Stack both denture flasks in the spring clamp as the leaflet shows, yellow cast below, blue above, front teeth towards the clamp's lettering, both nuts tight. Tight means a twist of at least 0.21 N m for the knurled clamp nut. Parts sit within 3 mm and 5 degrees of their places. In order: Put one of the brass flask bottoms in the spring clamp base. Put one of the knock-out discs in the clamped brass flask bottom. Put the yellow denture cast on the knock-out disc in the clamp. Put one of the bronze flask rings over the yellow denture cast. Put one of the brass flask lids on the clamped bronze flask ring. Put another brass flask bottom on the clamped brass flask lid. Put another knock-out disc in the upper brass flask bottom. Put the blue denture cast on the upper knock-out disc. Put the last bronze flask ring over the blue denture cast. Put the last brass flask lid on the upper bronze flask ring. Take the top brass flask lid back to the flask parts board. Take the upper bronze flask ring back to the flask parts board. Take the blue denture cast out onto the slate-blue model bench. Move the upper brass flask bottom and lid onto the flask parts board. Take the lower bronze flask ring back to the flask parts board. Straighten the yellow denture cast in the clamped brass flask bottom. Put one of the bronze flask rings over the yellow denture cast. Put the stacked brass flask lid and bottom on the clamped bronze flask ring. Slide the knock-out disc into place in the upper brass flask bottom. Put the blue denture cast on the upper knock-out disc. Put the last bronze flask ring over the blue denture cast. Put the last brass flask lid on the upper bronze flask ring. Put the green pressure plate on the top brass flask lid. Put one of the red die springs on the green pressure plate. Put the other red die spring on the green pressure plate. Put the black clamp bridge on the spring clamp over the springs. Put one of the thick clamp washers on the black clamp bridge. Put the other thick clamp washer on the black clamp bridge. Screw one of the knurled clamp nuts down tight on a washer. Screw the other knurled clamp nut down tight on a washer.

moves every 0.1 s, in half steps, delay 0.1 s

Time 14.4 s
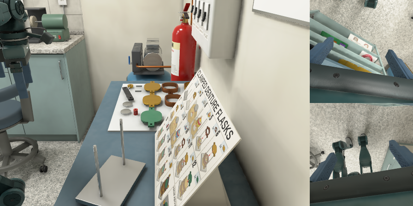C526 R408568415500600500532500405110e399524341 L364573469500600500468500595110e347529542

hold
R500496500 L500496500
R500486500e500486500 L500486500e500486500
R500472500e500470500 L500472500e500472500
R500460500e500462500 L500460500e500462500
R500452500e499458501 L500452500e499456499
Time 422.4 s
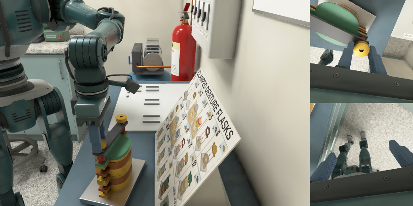C526 R388534374500600500423500436110e315491357 L468587370502600501485501401031e466528445

L501500499501616499500
L501500499501614499500
L501500499501614499500
L500500500501614499500
L500500500501614499500
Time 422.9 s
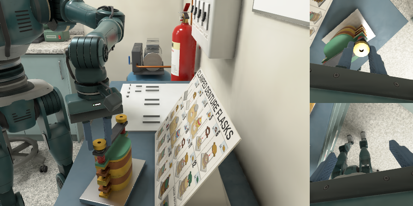C526 R388534374500600500423500436110e315491357 L468587370501600501405502469031e466527445

L500500500501614499500
L500500500501614499500
L500500500500616497500
L500500500500616497500
L499500499501614499500
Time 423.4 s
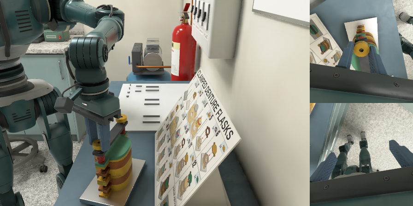C526 R388535374500600500423500436110e315491357 L468587370502600501429500571031e466526445

L499500499500614500500
L500500500500614500500
L500500500500614500500
L500500500500616500500
L500500500501616499500
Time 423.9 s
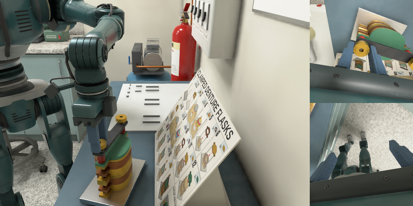C526 R388535374500600500423500436110e315491357 L468587370502600501530499595031e466526445

L500500500501614499500
L500500500503614500500
L500500500501606499500
L500500500501566499500
hold
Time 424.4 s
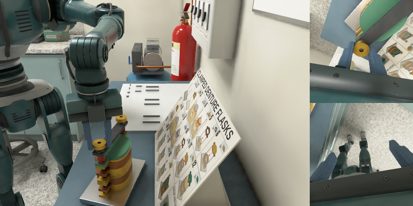C526 R388535374500600500423500436110e315491357 L468587370502600501597498524031e466525445

L500500500501504499500
hold
hold
L500500500499492499510
L500500500499478499507
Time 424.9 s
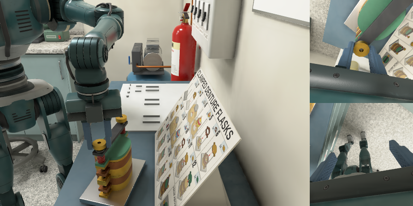C526 R388535374500600500423500436110e315491357 L468587370502600501598498520031e466525444

L500500500501440499500
L500500500500404500500
L500500500500388500500
L501500501500386500500
L500500500500386500500
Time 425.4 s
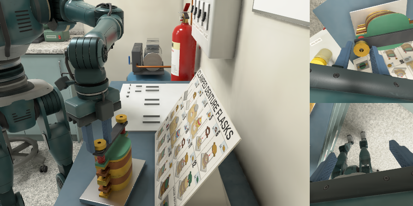C526 R388535374500600500423500436110e315491357 L468587370502600502557498582038e466525444

L500500500499386499500
L500500500499386499500
L500500500499384501500
L500500500499384501500
L500500500499386499500e500512503
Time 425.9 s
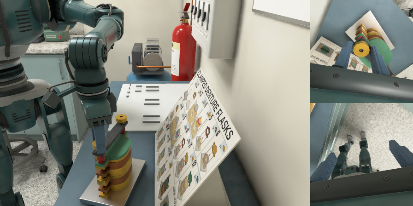C526 R388535374500600500423500436110e315491357 L468587370502600501452500588038e466526444

L500500500499386499500
L500500500499386501500
L500500500499386501500
L500500500500384500500
L500500500500386500500
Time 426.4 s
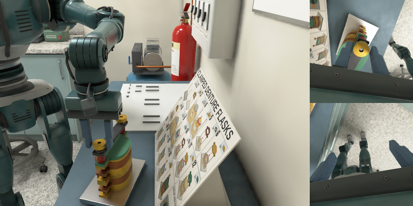C526 R388535374500600500423500436110e315491357 L468587370502600501400502498038e466528445

L500500500500386500500
L500500500499386499500
L500500500499386499500
L501500499500386500500
L500500500499386501500
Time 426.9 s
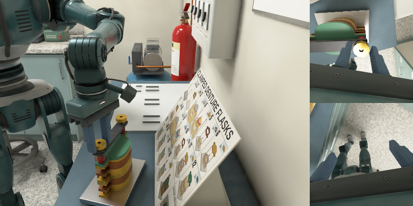C526 R388535374500600500423500436110e315491357 L468587370502600501457502410038e466529445

L500500500499386501500
L500500500500384500500
L500500500500384500500
L500500500500386500500
L500500500500386500500
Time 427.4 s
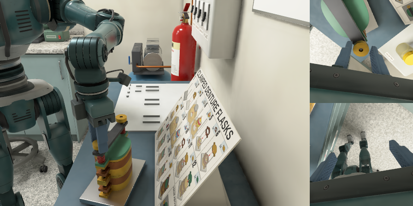C526 R388535374500600500423500436110e315491357 L468587370502600501561500421038e466530445

L500500500500394500500
L500500500500434500500
hold
hold
hold
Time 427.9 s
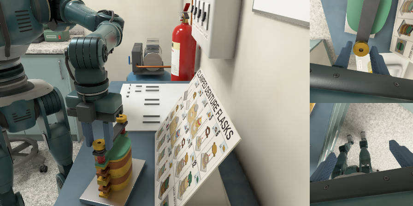C526 R388535374500600500423500436110e315491357 L468587370502600502596499471038e465530444

L500500500500508500462
L500500500500522500500
L500500500500558500500
L500500500500596500500
L500500500500612500500
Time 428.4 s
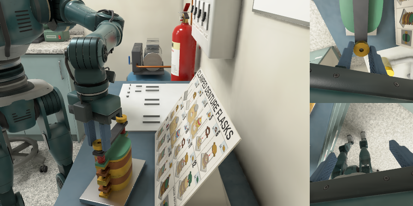C526 R388535374500600500423500436110e315491357 L468587370502600502581499442031e465530444

L500500500500614500500
L501500499500614500500
L501500499500614500500
L501500499501614499500
L501500499501614499500
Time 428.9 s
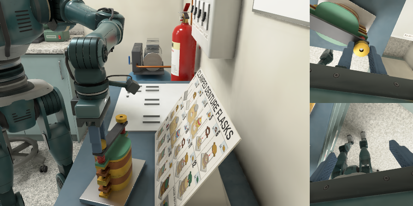C526 R388534374500600500423500436110e315491357 L468587370502600501486501401031e466529445

L501500499501614499500
L501500499501614499500
L501500499501616499500
L501500499501616499500
L501500499501614499500
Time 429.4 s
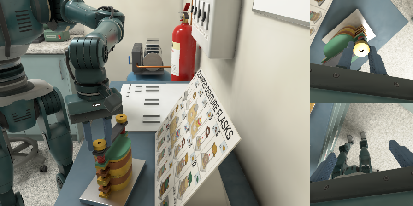C526 R388534374500600500423500436110e315491357 L468587370502600501405502468031e466528445

L501500499501614499500
L500500497501614499500
L499500499501614499500
L499500499500614500500
L499500499500614500500
